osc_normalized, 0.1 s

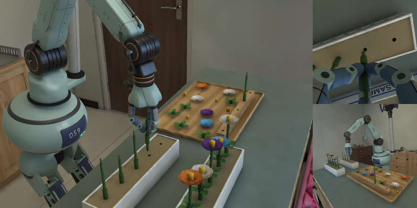R 461 -106 167, 0 1 -100, 79 61 1, 4, tips 0 -10 146, 8 5 147, -9 5 146. Base. Camera 910 -841 699, -43 77 -46, 88 48 -3

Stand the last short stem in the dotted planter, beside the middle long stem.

[0.003, 0.001, -0.013, 0.005, -0.006, 0.000, 1.00, 0.000, 0.000, 0.000, 0.000, 0.000, 0.000, 0.000, 0.000, 0.000, 0.000, 0.000, 0.000]
